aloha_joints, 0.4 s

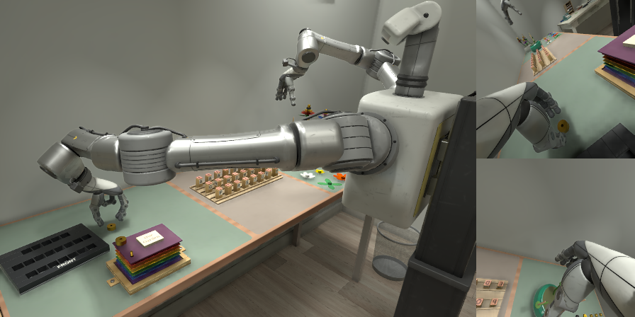R joints 86 77 -60 107 -109 95 -105, 602 -304 318, 1 0 -100, 87 -49 0, 104, tips 9 -10 133, 25 112 135, 7 113 135, -11 113 131. L joints 64 63 -68 56 129 -80 -93, 661 466 38, 0 0 -100, 2 100 0, 39, tips 14 -23 134, 25 -78 136, 6 -79 135, -11 -44 71. Torso joints 675. Base. Camera -161 834 569, 62 -70 -36, -73 -68 5
[1.115, 1.105, -1.191, 0.970, 2.245, -1.398, -1.627, 0.37, 0.014, -0.023, 0.134, 0.025, -0.078, 0.136, 0.006, -0.079, 0.135, -0.011, -0.044, 0.071, 1.502, 1.350, -1.044, 1.866, -1.902, 1.651, -1.833, 1.00, 0.009, -0.010, 0.133, 0.025, 0.112, 0.135, 0.007, 0.113, 0.135, -0.011, 0.113, 0.131, 0.675, 0.000, 0.000, 0.000]

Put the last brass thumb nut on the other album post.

[1.089, 1.085, -1.182, 0.950, 2.233, -1.381, -1.652, 0.37, 0.014, -0.023, 0.134, 0.025, -0.078, 0.136, 0.006, -0.079, 0.135, -0.011, -0.044, 0.072, 1.502, 1.350, -1.044, 1.866, -1.902, 1.651, -1.833, 1.00, 0.009, -0.010, 0.133, 0.025, 0.112, 0.135, 0.007, 0.113, 0.135, -0.011, 0.113, 0.131, 0.675, 0.000, 0.000, 0.000]
